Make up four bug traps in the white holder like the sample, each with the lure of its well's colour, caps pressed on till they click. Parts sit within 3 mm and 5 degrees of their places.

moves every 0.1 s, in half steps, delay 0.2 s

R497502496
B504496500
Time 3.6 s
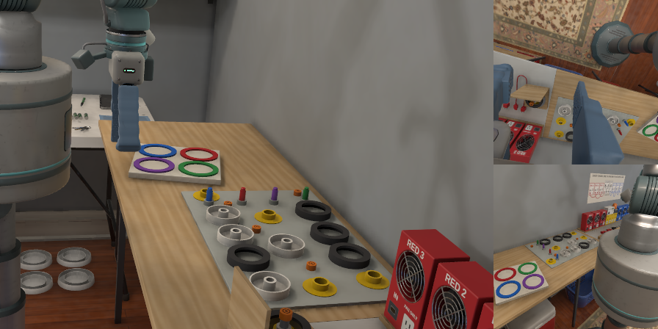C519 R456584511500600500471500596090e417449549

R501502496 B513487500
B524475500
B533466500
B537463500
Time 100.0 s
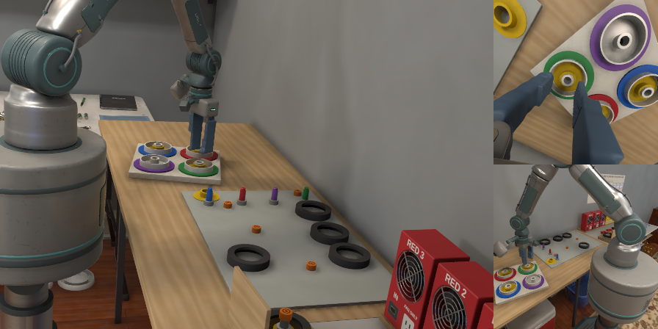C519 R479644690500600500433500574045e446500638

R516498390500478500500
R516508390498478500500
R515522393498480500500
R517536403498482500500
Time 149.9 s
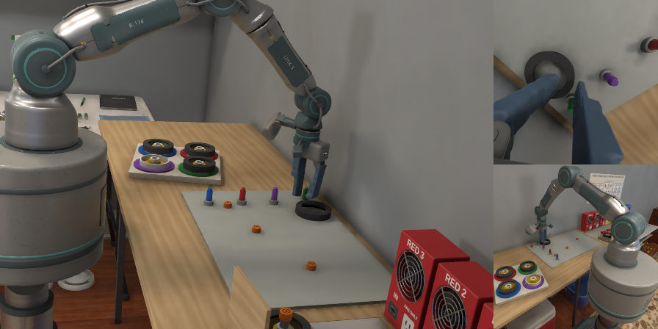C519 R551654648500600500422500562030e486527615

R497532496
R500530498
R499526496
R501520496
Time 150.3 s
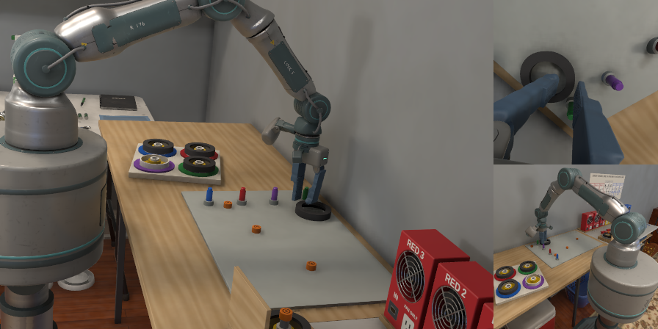C519 R551660648500600500421500562030e487530615

R501512496
R499508496
hold
R497504496500500500470
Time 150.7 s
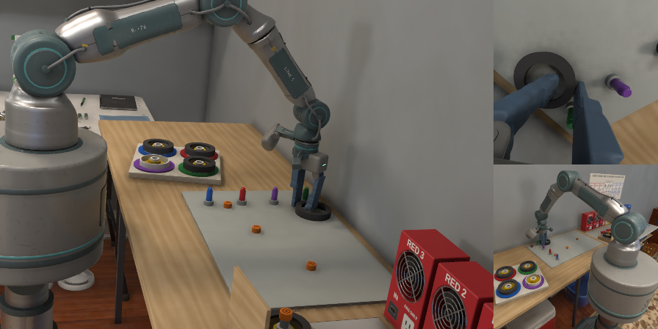C519 R551662647500600500421500562030e488532615

R500502498
hold
hold
hold
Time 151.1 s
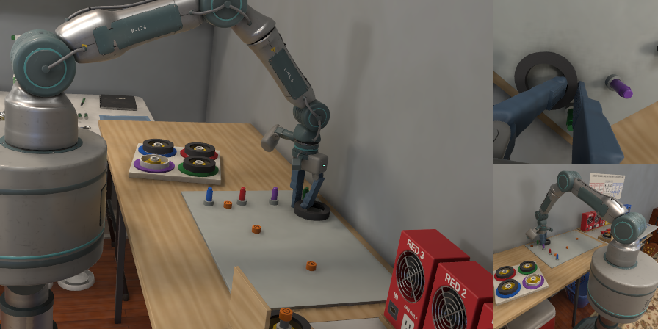C519 R551662647500600500421500562016e488532615

hold
R497476496
R496452499
R481428506
R458428515500502502500
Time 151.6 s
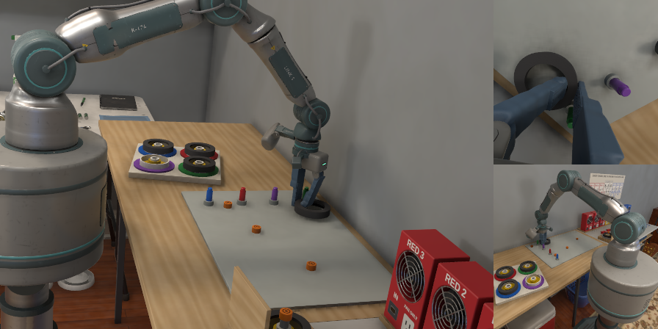C519 R551656648500600500421500562016e487529615

R430442529500504500500
R408466539500506502500
R395486546500506502500
R393494546500506502500
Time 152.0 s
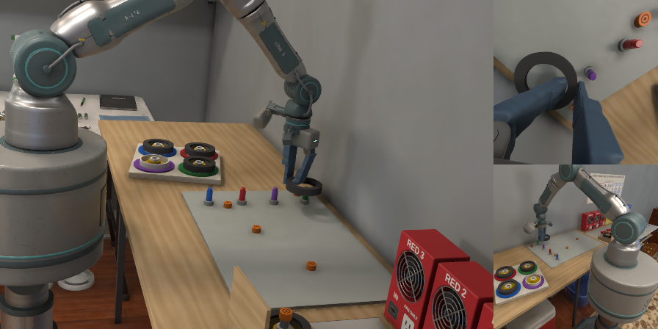C519 R536646654500600500423500564016e478515617

R393500546500504502500
R393500546500504502500
R393500546500504502500
R393500546502506502500
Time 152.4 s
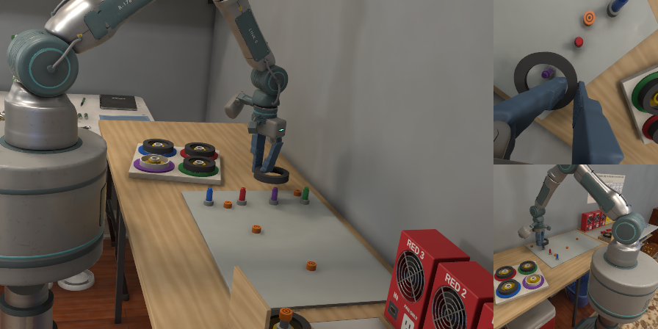C519 R518646663500600499425501566016e468507624

R391502547502506502500
R393502546502506502500
R393500546500504502500
R393500546500506502500
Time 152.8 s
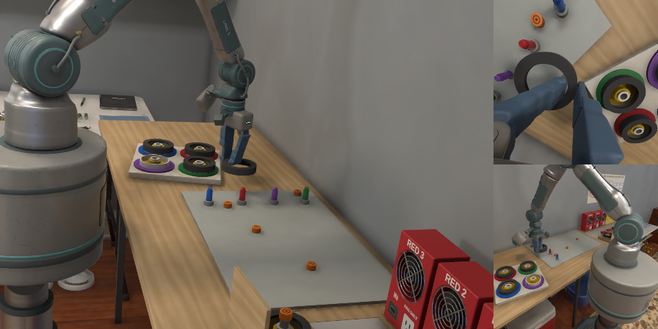C519 R496646672500600500428500569016e457502630

R393500546
R393500546502506502500
R393502546502506502500
R393502546500506502500
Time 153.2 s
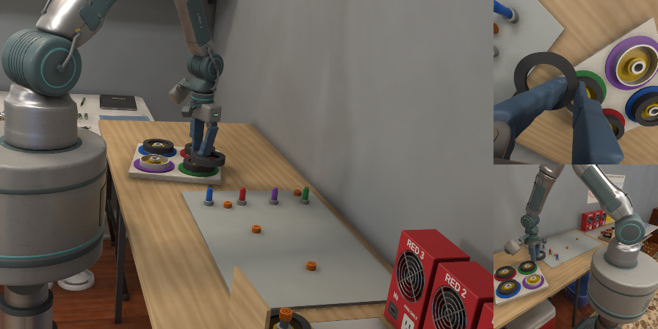C519 R475646682500600500431501572016e446499637

R393502546500504502500
R395504546502504502500
R403512542502504502500
R417520535500504502500
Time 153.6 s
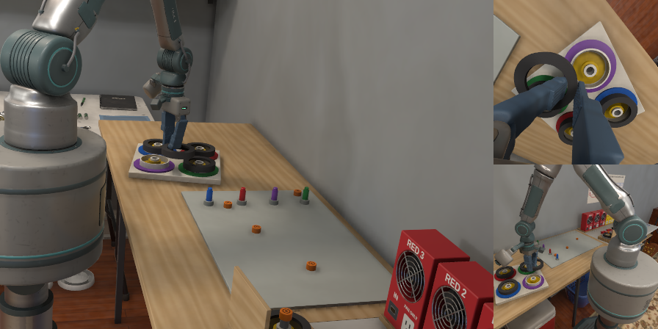C519 R454646692501600500434501575016e433498643

R449524521
R477520509
R496512499502500502500
hold
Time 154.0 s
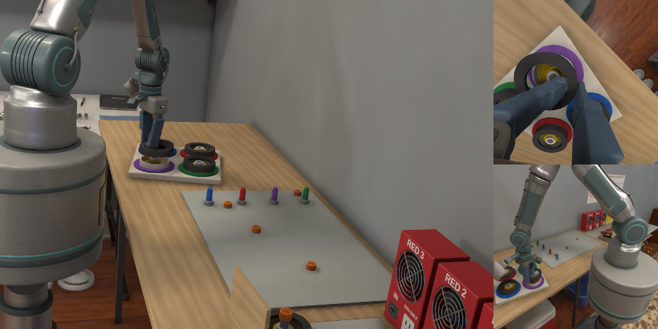C519 R442650697500600499435501576016e427500649

hold
hold
hold
hold
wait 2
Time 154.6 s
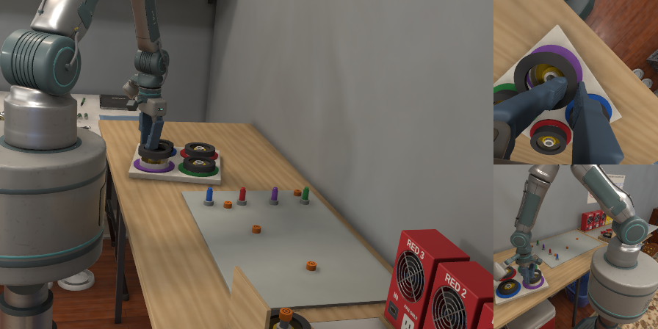C519 R442650697500600500435500576016e428500649

hold
R501508496
R503516495
R501520496
R500516498
R500512498
R500510498
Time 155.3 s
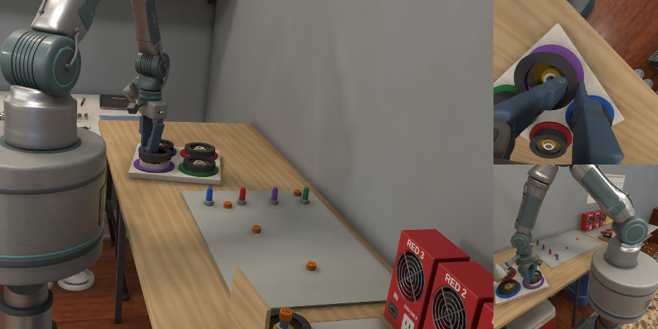C519 R442653697500600500435500576016e429503651

R499510496
R499510496
hold
hold
